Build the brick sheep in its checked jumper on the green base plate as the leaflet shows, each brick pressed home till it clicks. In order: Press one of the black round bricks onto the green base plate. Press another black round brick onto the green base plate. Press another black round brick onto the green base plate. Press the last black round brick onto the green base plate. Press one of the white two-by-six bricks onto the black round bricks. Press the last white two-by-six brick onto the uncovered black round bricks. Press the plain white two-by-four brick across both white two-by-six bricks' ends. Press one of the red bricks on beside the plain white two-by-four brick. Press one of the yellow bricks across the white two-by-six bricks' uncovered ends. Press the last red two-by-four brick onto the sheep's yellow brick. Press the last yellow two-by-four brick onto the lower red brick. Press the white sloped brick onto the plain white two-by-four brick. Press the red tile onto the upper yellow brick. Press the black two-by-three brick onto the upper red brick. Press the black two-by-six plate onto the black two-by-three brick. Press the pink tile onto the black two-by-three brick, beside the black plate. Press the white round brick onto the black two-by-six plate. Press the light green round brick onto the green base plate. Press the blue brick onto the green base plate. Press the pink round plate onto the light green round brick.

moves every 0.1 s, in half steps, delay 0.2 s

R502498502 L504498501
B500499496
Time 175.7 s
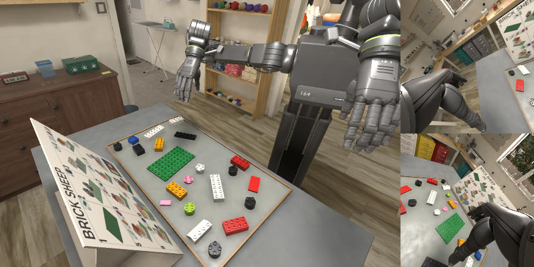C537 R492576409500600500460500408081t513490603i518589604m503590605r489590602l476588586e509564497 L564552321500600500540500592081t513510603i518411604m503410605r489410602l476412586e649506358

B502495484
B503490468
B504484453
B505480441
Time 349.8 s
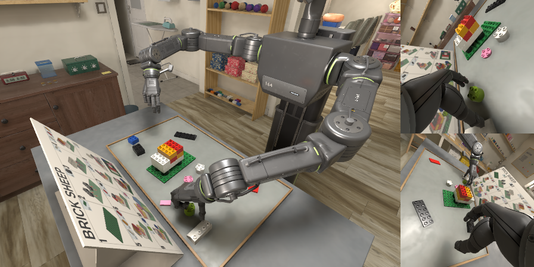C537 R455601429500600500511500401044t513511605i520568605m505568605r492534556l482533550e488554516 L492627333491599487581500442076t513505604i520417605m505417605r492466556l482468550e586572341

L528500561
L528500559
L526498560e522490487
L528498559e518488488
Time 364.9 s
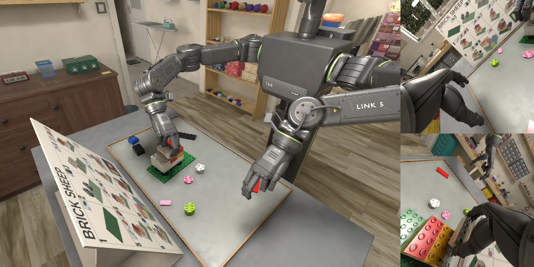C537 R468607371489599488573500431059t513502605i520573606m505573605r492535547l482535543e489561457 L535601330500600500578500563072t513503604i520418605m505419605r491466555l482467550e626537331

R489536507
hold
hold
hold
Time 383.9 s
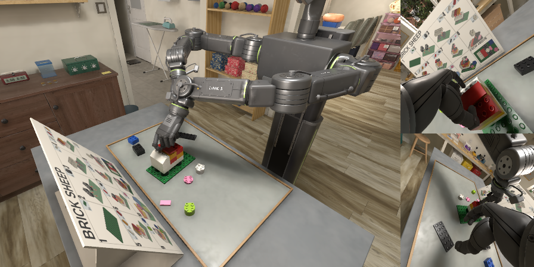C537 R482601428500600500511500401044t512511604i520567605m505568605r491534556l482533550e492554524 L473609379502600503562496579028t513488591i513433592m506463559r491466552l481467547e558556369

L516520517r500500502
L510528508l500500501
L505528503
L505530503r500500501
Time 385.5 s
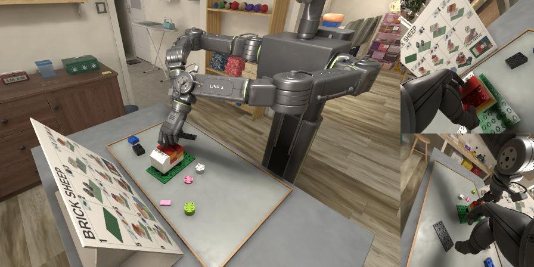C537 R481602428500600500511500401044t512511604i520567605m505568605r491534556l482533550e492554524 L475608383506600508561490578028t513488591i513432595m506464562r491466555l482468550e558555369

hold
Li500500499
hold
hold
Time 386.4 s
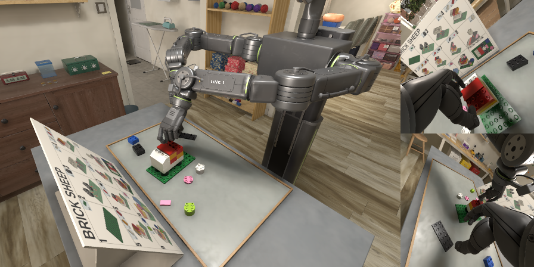C537 R479603427500600500505500400044t512511604i520567605m505568605r491534556l482533550e491554522 L476604382506600508561490578028t513488591i513433592m506464562r491466555l482468550e560553367

R423528448500552502500 L544506384510524518500e587508392
R423528448498552502500 L548516375511526522500e597522392
R423528448498554502500 L549520370511526522500e603532401
R421528448498554502500 L549520370513526522500e602536414
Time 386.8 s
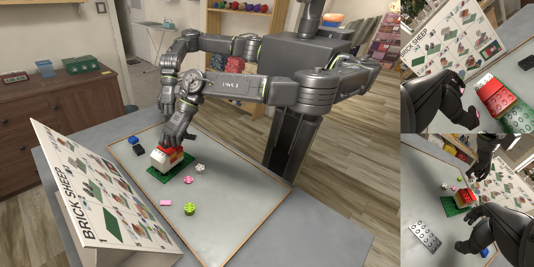C537 R467607419501600500479501402044t512511604i520567605m505568605r491534556l482533550e487554513 L480603367499599511570493571028t513488591i513433592m506464562r491466555l482468550e572552351

R421528448498554502500 L547522373513528522500e597538429
R421530448498554502500 L545522379513526520500e584534444
R421530448501554504500 L539518391512522518500
R421532448501554504500e485514407 L533514411509516514500
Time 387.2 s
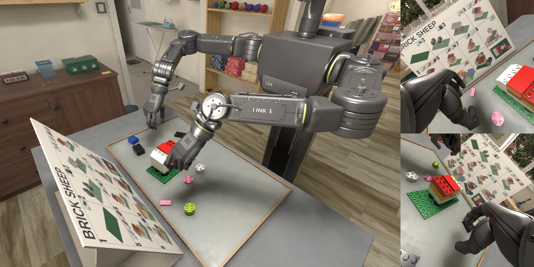C537 R455612411501600500453500412044t512511604i520567605m505568605r491534556l482533550e484555502 L487606348490598519580497560028t513488591i513433592m506464562r491466555l482468550e587557339

R424534452500552502500e490512402 L526510433506512509500
R437538459498544502500 L518506459503506505500
R452538470498534502500
R473528481
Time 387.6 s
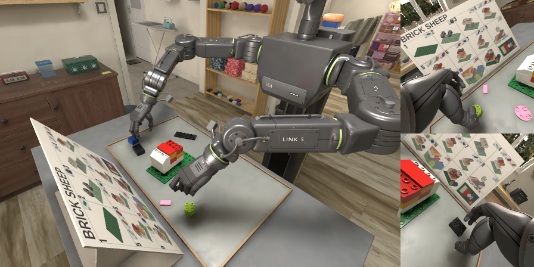C537 R442617403501600500430501428044t512511604i520567605m505568605r491534556l482533550e483557489 L492609334485596524585500552028t513488591i513433592m506464562r491466555l482468550e595560335

hold
R498506498500504502500
hold
hold
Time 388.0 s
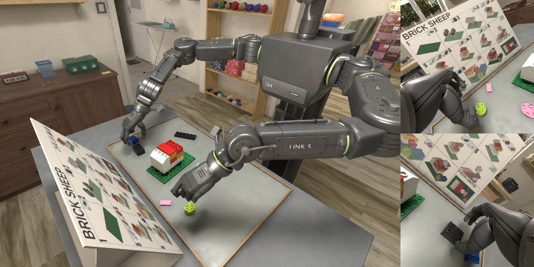C537 R438622400500600500422500437044t512511604i520567605m505568605r491534556l482533550e483559484 L492609332485596525586500552028t513488591i513433592m506464562r491466555l482468550e595560335

hold
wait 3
L501498504
hold
hold
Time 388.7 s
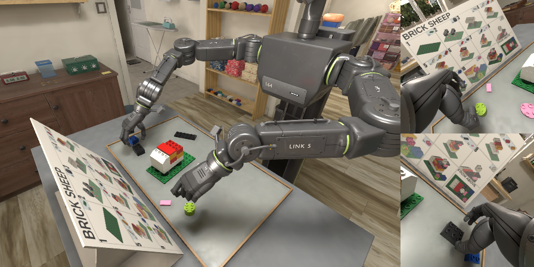C537 R437622400500600500422500437044t512511604i520567605m505568605r491534556l482533550e483559484 L492609332485596525586500552028t513488591i513433592m506464562r491466555l482468550e595560335

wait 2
R502506502
R502514502500502500500
R504522499
R504526499
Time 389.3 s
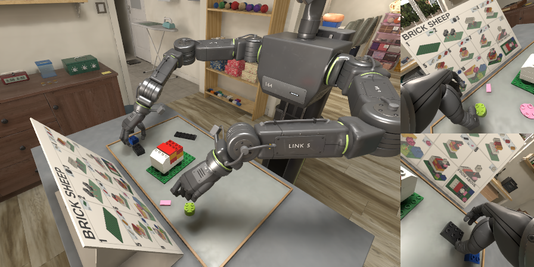C537 R437623400500600500422500437044t512511604i520567605m505568605r491534556l482533550e483560483 L492609333485596525586500552028t513488591i513433592m506464562r491466555l482468550e595560335

R504528499
R504528501t500503500i500497500m500497500
R502524502t500505500i500495500m500495500
R502518502t500505500i500495500m500495500
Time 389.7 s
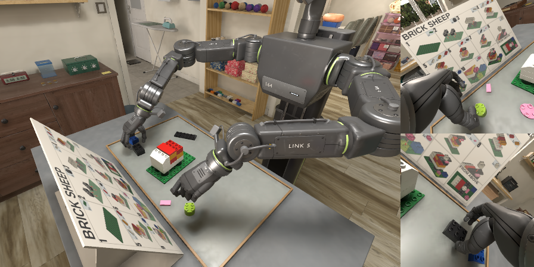C537 R438627400500600500422500438043t512511604i520567605m505567605r491534556l482533550e483562483 L492609333485596525586500552028t513488591i513433592m506464562r491466555l482468550e595560335

R502510502498502500500t500505500i500495500m500495500
Ri500495500m500495500
Rt500503500i500495500m500495500
Rt500503500i500495500m500495500
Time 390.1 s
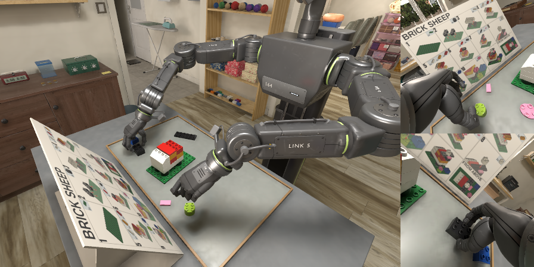C537 R438630400500600500421500438032t512517604i520561605m505561605r491534556l482533550e483563482 L492609333485596525586500552028t513488591i513433592m506464562r491466555l482468550e595560335

Rt501504499i500498499m500498499
R502496502t502517496i499493498m500493497r500500498l500500498
R506482499500498500500t503529491i498488497m499488495
R510464498500496500500t503531489i498485496m499486495r500500497
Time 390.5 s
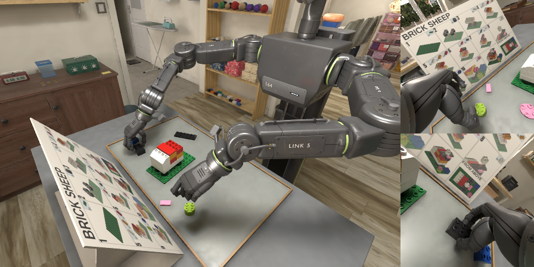C537 R438630400500600500421500438029t513517604i520558605m505558605r491534556l482533550e483563482 L492609333485596525586500552028t513488591i513433592m506464562r491466555l482468550e595560335

R515454495500482500500t503531488i498484495m499485494l501500498
R519452494500468500500i498483495m500484494r500500498
R523456493500456500500r500500498l501500498
R525458492500450500500r500500498l500500498e498484509
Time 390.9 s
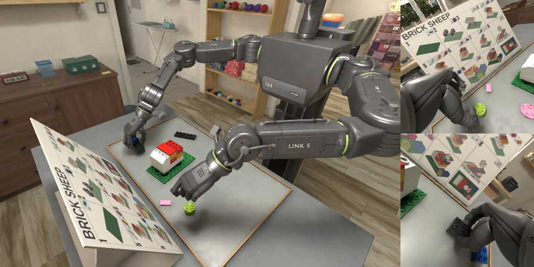C537 R439625399500600500424500435026t513520604i520558605m505558605r492534553l482533547e483561484 L492609333485596525586500552028t513488591i513433592m506464562r491466555l482468550e595560335

R527462492500448500500e500486508
R528464490500448500500r500500498l500500498
R530466489500448500500
R532468489500448500500
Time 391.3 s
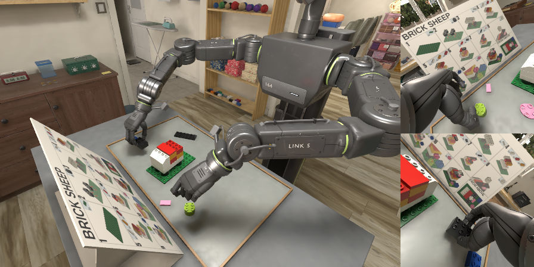C537 R443618398500600500446500416026t513520604i520558605m506558605r492534550l482533545e483559486 L492609333485596525586500552028t513488591i513433592m506464562r491466555l482468550e595560335

R534468488500448500500r500501498l500501499
R534468488500448500500
R536470488500448500500
R536472488500448500500
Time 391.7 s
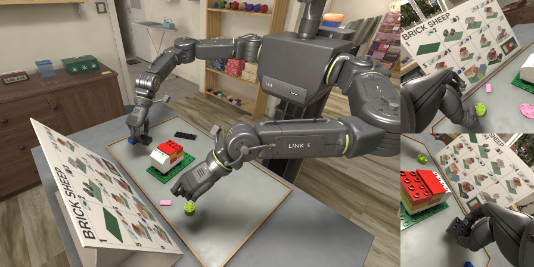C537 R447614396500600500468500405026t513520604i520558605m506558605r492534548l482534544e483559486 L492609333485596525586500552028t513488591i513433592m506464562r491466555l482468550e595560335

R538472487500448500500
R538474487500448498500
R540474485500448498500
R540476485500448498500e503500469
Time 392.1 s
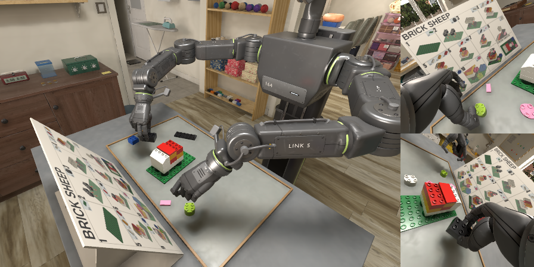C537 R452610394500600500495500400026t513520604i520558605m506558605r492534548l482534543e483560485 L492609333485596525586500552028t513488591i513433592m506464562r491466555l482468550e595560335

R540478485500448500500
R540480485500448500500
R542482485500450500500
R542484485500450500500
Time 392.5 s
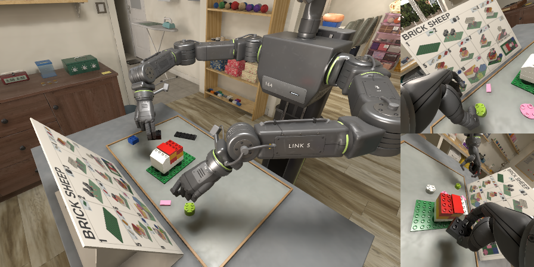C537 R458606392500600500523500403026t513520604i520558605m506558605r492534548l482534543e483560480 L492609333485596525586500552028t513488591i513433592m506464562r491466555l482468550e595560335

R544488486500448500500
R544490486500448500500
R544492484500448500500e509492447
R544494484500450500500e511486448
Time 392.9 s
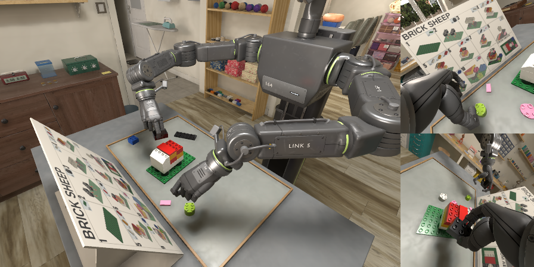C537 R464604389500600500548500413026t513520604i520558605m506558605r492534548l482534543e484561474 L492609333485596525586500552028t513488591i513433592m506464562r491466555l482468550e595560335

R547496483500452500500e509478447 Le498510502
R547500483500456500500e511484450
R546512484500470500500e508490463
R538518487e505500476
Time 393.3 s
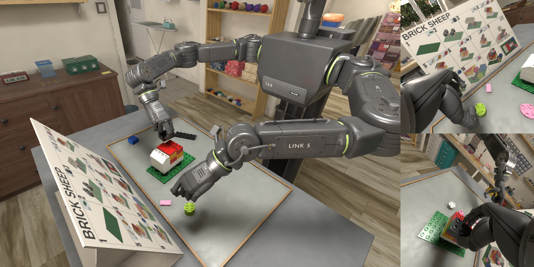C537 R471604387500600500570500429026t513520604i520558605m506558605r492534548l482534543e485558467 L492609333485596525586500552028t513488591i513433592m506464562r491466555l482468550e595561335

R527518492e503506485
R516510497500498500500
hold
R504500501
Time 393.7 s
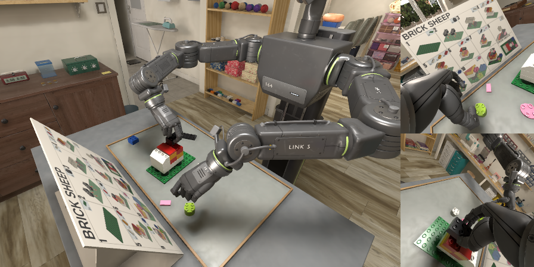C537 R476606384500600500577500436026t513520604i520558605m506558605r492534548l482534543e486558465 L492609333485596525586500552028t513488591i513433592m506464562r491466555l482468550e595561335

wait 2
R502500502500498500500
R502500500500496500500
R502504500500494500500
R500508500
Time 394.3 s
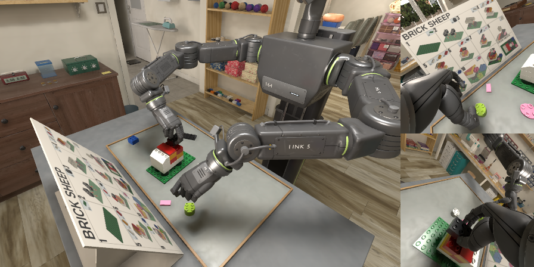C537 R477607384500600500578500437026t513520604i520558605m506558605r492534548l482534543e486558465 L492609333485596525586500552028t513488591i513433592m506464562r491466555l482468550e595561335

R500510500
hold
R500502498
R500502498
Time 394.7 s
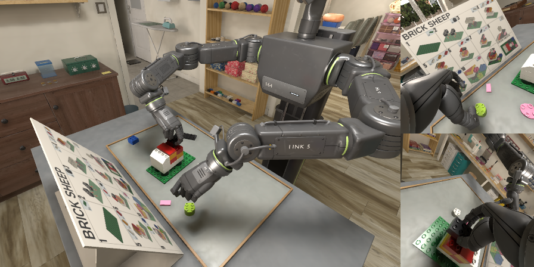C537 R476608384500600500579500439026t513520604i520558605m506558605r492534548l482534543e486559463 L492609333485596525586500552028t513488591i513433592m506464562r491466555l482468550e595561335

R499504496
Rt502530488r500501499l500501499
R500508500
R500514502
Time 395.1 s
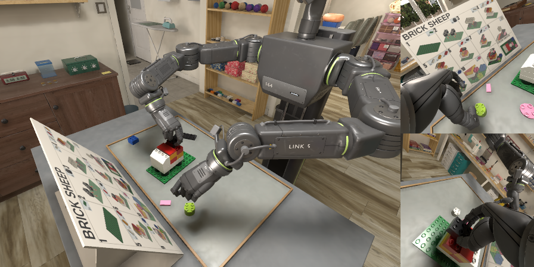C537 R476608383500600500579500438026t513520604i520558605m506558605r492535548l482535543e487559462 L492609333485596525586500552028t513488591i513433592m506464562r491466555l482468550e595561335

R500518502
R500520502
hold
hold
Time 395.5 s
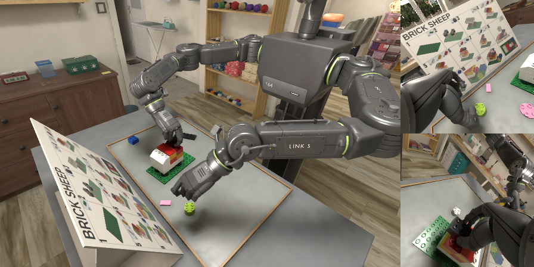C537 R476609383500600499579500439026t513520604i520558605m506558605r492535547l482535543e487560462 L492609333485596525586500552028t513488591i513433592m506464562r491466555l482468550e595561335

hold
R500506502t500516496i499492498m499492498
R502498502t500501500i500500501m500500501
Rt500499500i500501500m500501500
R502498502t500499500i500502500m500502500
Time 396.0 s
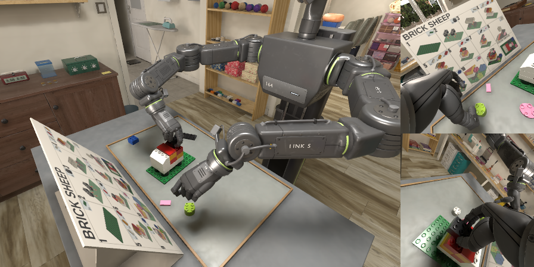C537 R476609383500600499579500439027t513518604i520558606m506558605r492535547l482535542e487560462 L492609333485596525586500552028t513488591i513433592m506464562r491466555l482468550e595561335

Rt500499499i500502499m500502499
R503494503t500498500i500503500m500502500
R503484503t500494500i500506500m500506500r500500502l500499503
R503474503t500495500i500505500m500505500r500499503e499480496
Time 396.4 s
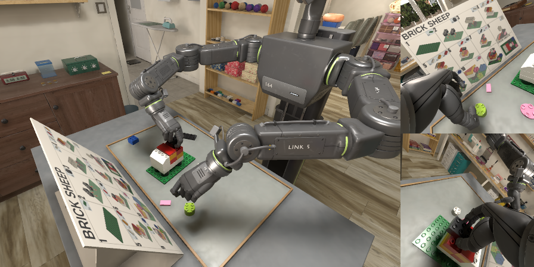C537 R476609383500600500579500439031t513516604i520560605m506560605r492535547l482535542e487560462 L492609333485596525586500552028t513488591i513433592m506464562r491466555l482468550e595561335

R502466502t500498500i500503500r500499506l501498505e503472495
R502464502l500499503e503472495
R502472502l500500502e503482495
Rr500500502l500500501e503492495
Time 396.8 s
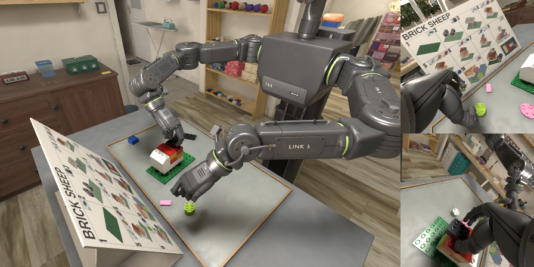C537 R476605383500600500579500439041t513512604i520566605m506565605r492534552l482533547e486556463 L492609333485596525586500552028t513488591i513433592m506464562r491466555l482468550e595561335

Rl500500501
Rr500500502l500500501
Rl500500501
Rl501499502
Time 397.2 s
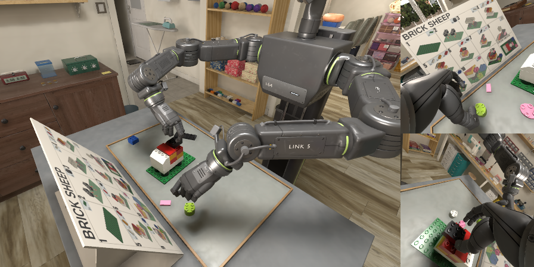C537 R476603383500600500579500439040t513513604i520566605m506565605r492534555l482533549e486555463 L492609333485596525586500552028t513488591i513433592m506464562r491466555l482468550e595561335

hold
Rt499498501i499503501m499496499
Rt499491501i497511501m498483490
Rt500483501i496518500m499473473
Rt500481499i495519498m500478465
Rt500486498i495512497m501489473
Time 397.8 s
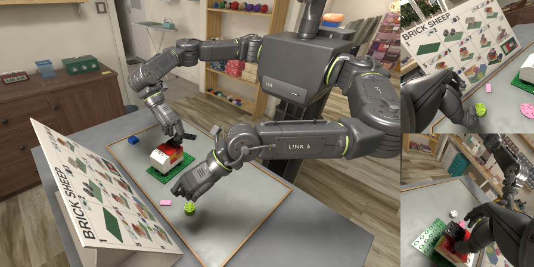C537 R476603383500600500579500439046t512504606i518577607m504547593r492534555l482532550e486555463 L492609333485596525586500552028t513488591i513433592m506464562r491466555l482468550e595561335

Rm501499486
Rm500499493
hold
R503498505500502500500t500502501i500497501
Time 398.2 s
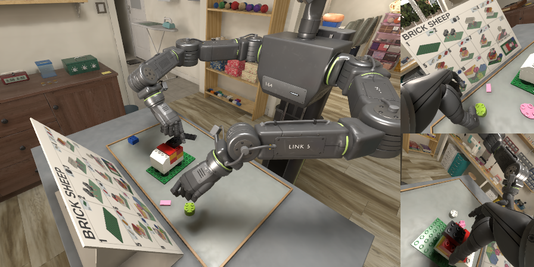C537 R476603383500600500579500439060t512490603i513589604m505537564r492534555l482532550e486555463 L492609333485596525586500552028t513488591i513433592m506464562r491466555l482468550e595561335

R504502520500514500500t500507501i500492501m500500499
R508504537500526500500t500510497i500489496
R513508557500540500500t500511494i500489491
R513510569500546500500i500489487
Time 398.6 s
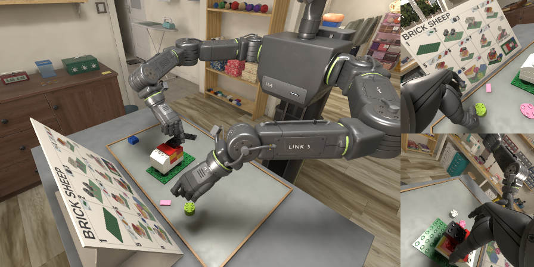C537 R476603385500600500575500434051t512495604i513580605m505537563r492534555l482532550e485555467 L492609332485596525586500552028t513488591i513433592m506464562r491466555l482468550e595561335

R517512574498552500500i500495493e487488616
R517516574498552500500i500496495e496484610
R518520572498552498500t499496490i500498498
R518526570500552498500t499501488
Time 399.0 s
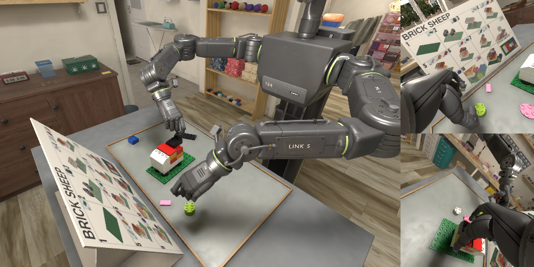C537 R478605396499600500556500417034t513507604i513570593m505537563r492534555l482532550e483553485 L492609333485596525586500552028t513488591i513433592m506464562r491466555l482468550e595561335

R515528568500554498500
R515532568500554500500t500504495
R514536564500554500500t500502499i500499500
R514540562500552500500t500504500i500495499m500500499r500500499l500501499
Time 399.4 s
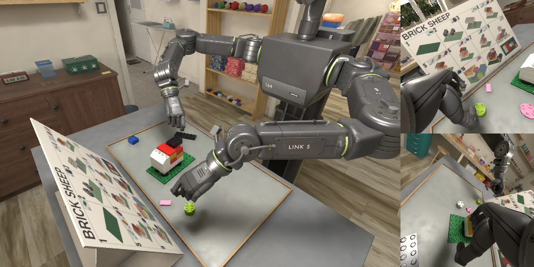C537 R480610406500600500530500405032t513508592i513568591m505537563r492534555l482532550e484551500 L492609333485596525586500552028t513488591i513433592m506464562r491466555l482468550e595562335

R515546558500552498500t500499500i500499500m501500500r499500500
R515548556500552498500t500502499i500498500
R514550554500554500500t500500498i499503500r500500501l500500501
R513550550500552500500i500502500e512514536
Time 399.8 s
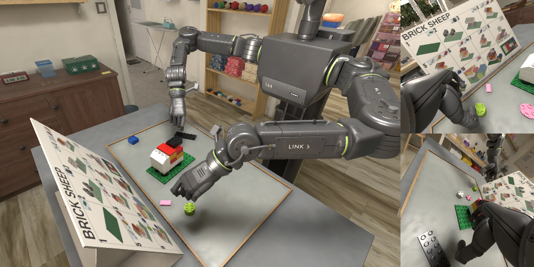C537 R482616416500600500502500400029t513510592i513566591m506537562r491534555l482533549e487552510 L492609333485596525586500552028t513488591i513433592m506464562r491466555l482468550e595562335

R512550542500546500500m499500500
R509546531498536500500
R506534519500524500500
R504520509
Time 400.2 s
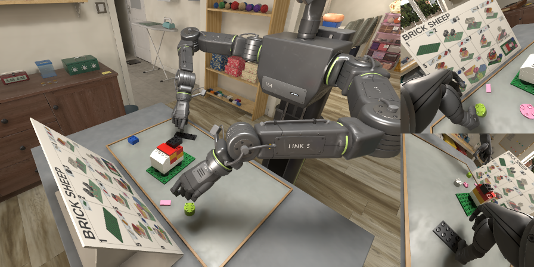C537 R483625423500600500475500403029t513511591i513568591m505537562r492534556l482533550e488555516 L492609333485596525586500552028t513488591i513433592m506464562r491466555l482468550e595561335

hold
hold
hold
R502498502
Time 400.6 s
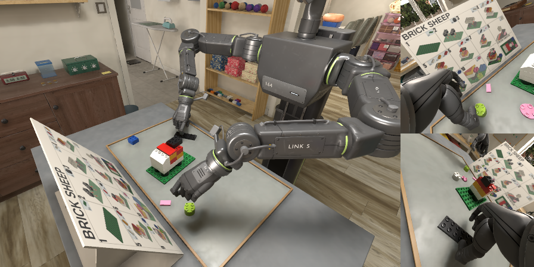C537 R483627424500600500472500404029t513511591i513568591m505537562r492534556l482533550e489556517 L492609333485596525586500552028t513488591i513433592m506464562r491466555l482468550e595561335

hold
R502506502
R502516500
R502526500
R502530500
R502532500
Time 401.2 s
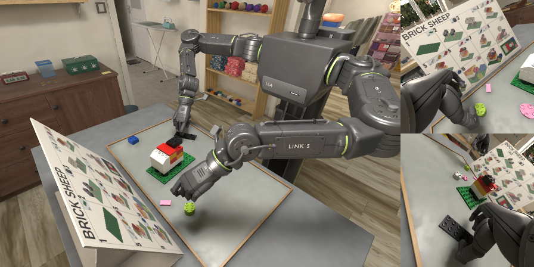C537 R483630424500600500472500404029t513511591i513568591m505537562r492534556l482533550e488557516 L492609333485596525586500552028t513488591i513433592m506464562r491466555l482468550e595561335

R502530502t500502500i500497500
R502524502t501505500i501495500
R502518502t501505500
R502512500t501504500i501495500
